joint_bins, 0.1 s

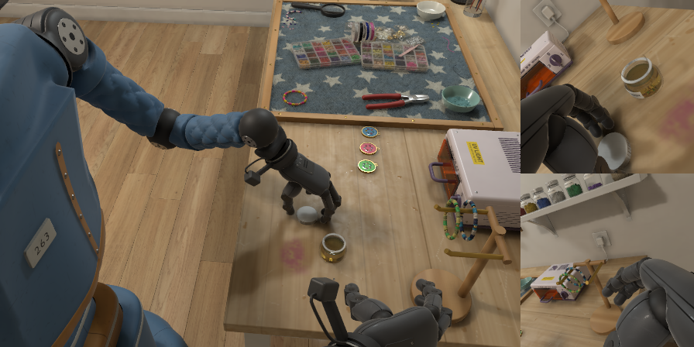R joints 63 36 -40 96 71 -54 57, 644 -98 219, -3 82 -57, 100 4 0, 72, tips 17 3 123, 28 91 125, 6 91 125, -13 40 67. L joints 31 23 -23 115 17 -89 26, 551 200 18, 0 0 -100, -100 9 0, 53, tips 17 -12 123, 27 -81 125, 6 -81 124, -13 -40 67. Torso joints 256. Camera 511 -411 742, -7 70 -71, 100 9 -1

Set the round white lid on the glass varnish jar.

128 128 128 128 128 128 128 190 128 128 128 128 128 128 128 128 128 128 128 128 128 128 128 128 128 128 128 114 128 128 128 128 129 128 128 129 128 128 128 128 128
